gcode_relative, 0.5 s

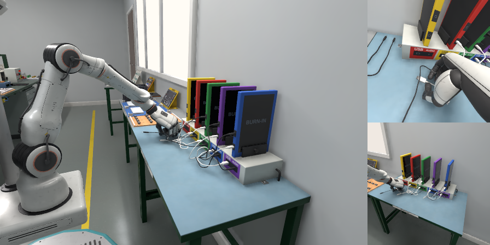R 669 218 0, 17 21 -96, 79 -61 0, 3, tips 24 49 154, 25 85 157, 9 61 105, -14 57 94, -30 55 84. Base. Camera 187 -812 452, 47 83 -30, 88 -48 2

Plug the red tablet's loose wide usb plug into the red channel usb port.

G91 G1 X-0.3 Y1.0 Z-2.9 A0.0 B0.0 C0.0 S0.0
M100 (thumb) 0.1 3.9 0.0
M100 (index) 0.6 -4.4 0.2
